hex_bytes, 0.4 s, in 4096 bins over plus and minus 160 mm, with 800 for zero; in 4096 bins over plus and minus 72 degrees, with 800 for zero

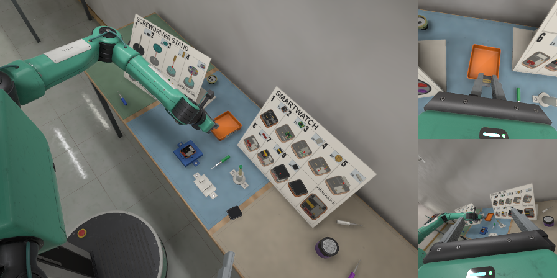R 89 537 57, 26 21 94, 87 37 -32, 110. L 25 930 640, 48 82 32, 56 0 -83, 20. Base. Camera 1021, 0 85 52, 100 -1 0

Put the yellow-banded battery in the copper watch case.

8008008008008008000004018445908368027B7D78800800800
